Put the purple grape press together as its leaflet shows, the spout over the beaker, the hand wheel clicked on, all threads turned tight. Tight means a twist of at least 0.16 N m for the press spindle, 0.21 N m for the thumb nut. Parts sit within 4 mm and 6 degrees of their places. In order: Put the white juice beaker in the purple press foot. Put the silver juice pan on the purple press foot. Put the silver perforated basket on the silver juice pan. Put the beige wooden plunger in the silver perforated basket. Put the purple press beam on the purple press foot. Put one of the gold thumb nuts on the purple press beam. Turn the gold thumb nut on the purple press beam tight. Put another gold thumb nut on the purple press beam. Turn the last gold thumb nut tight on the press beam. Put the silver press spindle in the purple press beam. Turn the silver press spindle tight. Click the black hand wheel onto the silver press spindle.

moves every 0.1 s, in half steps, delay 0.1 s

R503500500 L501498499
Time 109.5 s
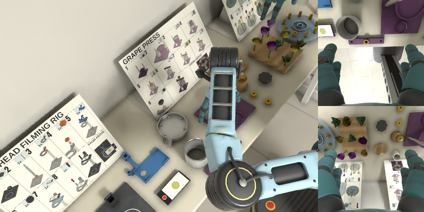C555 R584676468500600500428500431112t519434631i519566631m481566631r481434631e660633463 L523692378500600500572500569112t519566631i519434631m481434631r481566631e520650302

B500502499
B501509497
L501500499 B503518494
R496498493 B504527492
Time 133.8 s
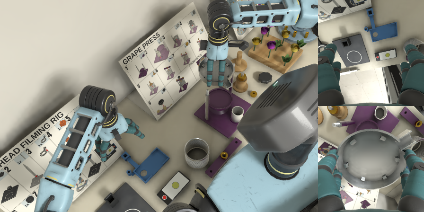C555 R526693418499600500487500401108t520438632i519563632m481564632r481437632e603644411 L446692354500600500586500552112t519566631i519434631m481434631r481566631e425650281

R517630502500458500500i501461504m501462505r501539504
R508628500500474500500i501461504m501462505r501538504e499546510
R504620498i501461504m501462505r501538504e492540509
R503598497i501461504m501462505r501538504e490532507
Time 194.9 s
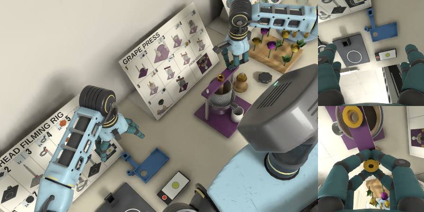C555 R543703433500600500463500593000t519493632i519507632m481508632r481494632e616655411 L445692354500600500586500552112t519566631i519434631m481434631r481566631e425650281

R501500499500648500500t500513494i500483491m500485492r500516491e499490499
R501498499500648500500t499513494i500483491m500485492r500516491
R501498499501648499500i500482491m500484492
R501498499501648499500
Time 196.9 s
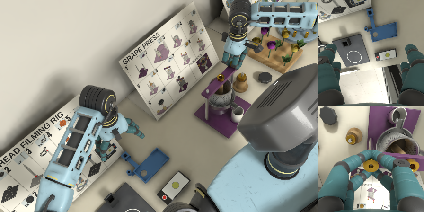C555 R543704433500600500431500428000t519495632i519505632m481507631r481496631e616649409 L446692354500600500586500552112t519566631i519434631m481434631r481566631e425650281

R501496499500600500500
R500498497500554500500
hold
hold
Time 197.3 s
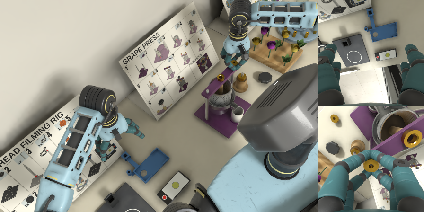C555 R543704433500600500401500483000t519495632i519506632m481507631r481496631e616648409 L446692354500600500586500552112t519566631i519434631m481434631r481566631e425650281

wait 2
Rt500506497i500491496m500492497r500508497
Rt500500499i500500499m500501500r500499500
Rt500489499i500511499m500512500r500488500
R501498499500492500500m500509500r500488500
R501498499500452500500t500491500i500510500r500487500
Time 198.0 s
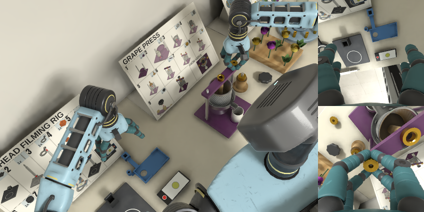C555 R543704433500600500401500485000t519491631i519508631m481510631r481493631e616648409 L446692354500600500586500552112t519566631i519434631m481434631r481566631e425650281

R503498497500408500500e500500500
R503498497500374500500t500499500i500502500r500498500
R501498499500360500500
R501500499500354500500
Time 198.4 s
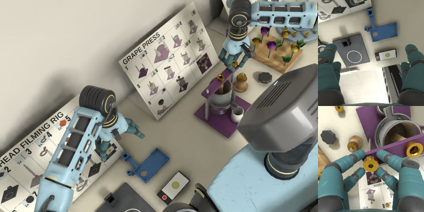C555 R543703433500600500416500446018t519483631i519517631m481517631r481481631e616649409 L445692354500600500586500552112t519566631i519434631m481434631r481566631e425650281

R501500499500352500500r500501500
R501500499500352500500e499504501
R501500499500352500500
R501498499500352500500
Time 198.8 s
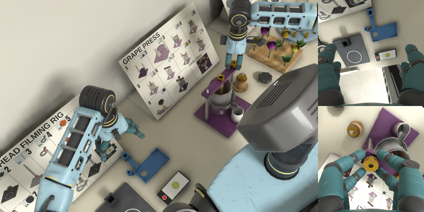C555 R543703433500600499496499400018t519483631i519517631m481517631r481483631e616650410 L445692354500600500586500552112t519566631i519434631m481434631r481566631e425650281

R501498499500352500500
R501498499501354501500
R503500497501354501500e499504501
R501500499501352501500
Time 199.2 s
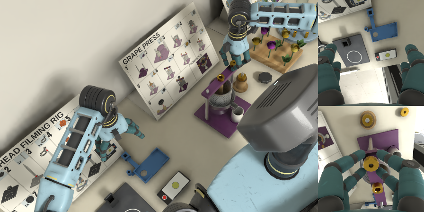C555 R543703433501600500565499424018t519483631i519517631m481517631r481483631e616652410 L445692354500600500586500552112t519566631i519434631m481434631r481566631e425650281

R501498499500352500500
R501498499500352500500
R501500499500352500500
R500500497500352500500e499504501
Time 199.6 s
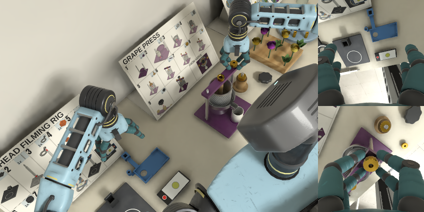C555 R543703433500600500600500499018t519483631i519517631m481517631r481483631e616653410 L445692354500600500586500552112t519566631i519434631m481434631r481566631e425650281

R501500499500352500500
R501498499500354500500
R503498497500354500500
R503498497500352500500e500502500
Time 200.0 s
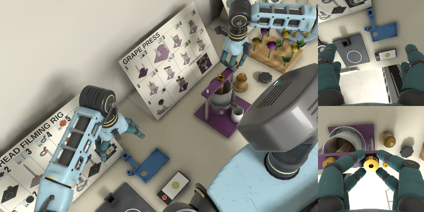C555 R543703433500600500566499575018t519483631i519517631m481517631r481483631e616654410 L445692354500600500586500552112t519566631i519434631m481434631r481566631e425650281

R501500499500352500500
R501498499499352501500
R501500499500354500500
R501498499500354500500
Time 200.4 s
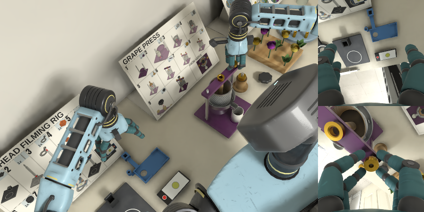C555 R543703433500600500486500599018t519483631i519517631m481517631r481483631e616654410 L445692354500600500586500552112t519566631i519434631m481434631r481566631e425650281

R501500499500360500500e496502502
R501498499500400500500
R501498499500446500500
hold
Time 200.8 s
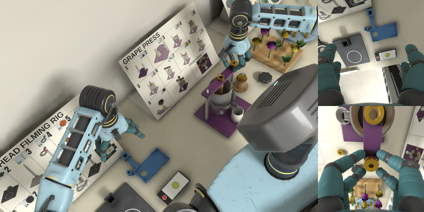C555 R543703433499600500421499561018t519483631i519517631m481517631r481483631e616655410 L445692354500600500586500552112t519566631i519434631m481434631r481566631e425650281

hold
hold
hold
R500500497500498500500t500504500i500495500m500495500r500505500
R499500499499498499500
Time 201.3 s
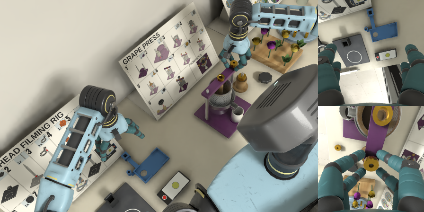C555 R543703433500600500416500554018t519483631i519517631m481517631r481483631e616655410 L445692354500600500586500552112t519566631i519434631m481434631r481566631e425650281

Rt500505500m500495500r500505500
Rt500505500i500495500m500495500r500505500
R501500499t500505500i500495500m500495500r500505500
R503500497500508500500t500505500i500495500m500495500r500505500
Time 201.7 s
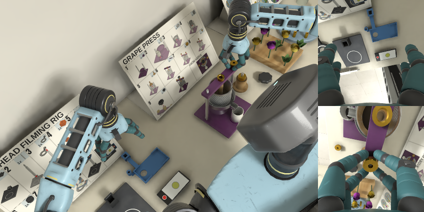C555 R543703433500600499415501553005t519490631i519511631m481510631r481489631e616655411 L445692354500600500586500552112t519566631i519434631m481434631r481566631e425650281

R503500497500548500500t500505500i500495500m500495500r500506500
R501500499500592500500i500495500
R500500497500626500500t500503498i500495498m500494497r500505497
R500500497501642499500t500507497i500490495m500488494r500510495e501492499
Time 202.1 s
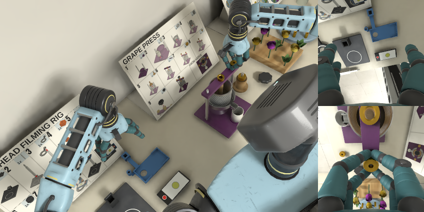C555 R543703433500600499436501577000t519493632i519507632m481508632r481493632e616655411 L446692354500600500586500552112t519566631i519434631m481434631r481566631e425650281

R500500497501646499500t499510494i500485491m500482490r500515491
R500498497503648500500m500483491
R500498497501648501500t500510495i500485492r500515492
R501496499501648501500
